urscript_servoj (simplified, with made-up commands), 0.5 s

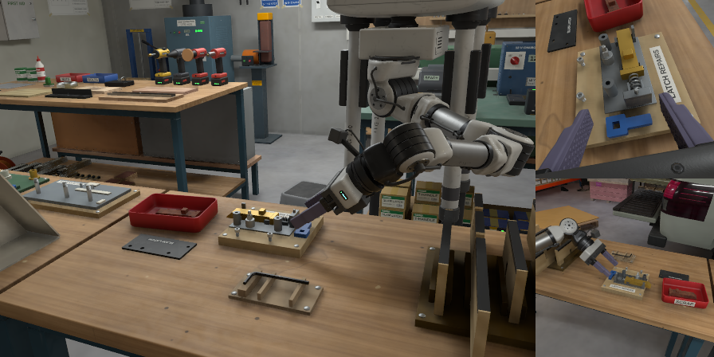R joints -62 77 76 92 60 75 57, 785 -2 58, 9 -78 -62, -99 -13 1, 72. Torso joints 586. Base. Camera 1494 338 404, -81 -48 -33, -50 87 -4
servoj([-1.0881, 1.3443, 1.3211, 1.6036, 1.0430, 1.3031, 0.9896])
rq_move(88)
set_torso([0.586])
set_base([0.000, 0.000, 0.0000])

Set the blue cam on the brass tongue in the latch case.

servoj([-1.0944, 1.3125, 1.3483, 1.6044, 1.0674, 1.2872, 1.0132])
set_base([0.000, 0.000, -0.0001])
